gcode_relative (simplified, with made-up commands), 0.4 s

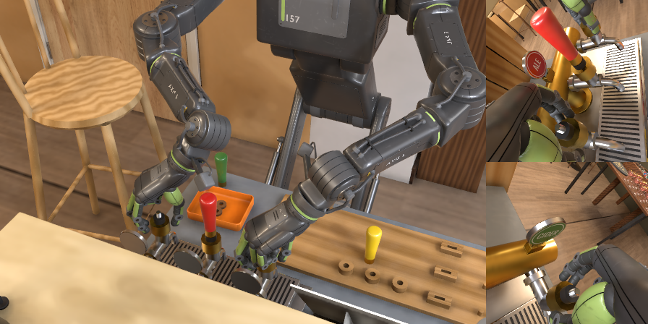R 628 -109 152, 0 -1 -100, 56 -83 1, 40, tips 15 19 124, 24 74 126, 6 75 126, -10 41 66, -22 40 59. L 627 112 151, -1 -1 -100, -57 82 0, 40, tips 15 -19 125, 24 -74 125, 6 -74 125, -10 -40 66, -21 -40 59. Base. Camera 1284 384 985, -69 -33 -65, -42 91 -2

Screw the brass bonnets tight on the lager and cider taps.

T1 G91 G1 X-0.9 Y-1.3 Z0.0 A0.1 B0.2 C30.2 S40.0
T2 G91 G1 X-1.5 Y-1.4 Z-0.2 A0.4 B0.1 C30.5 S40.0
T2 M100 (little) 0.4 1.1 1.4
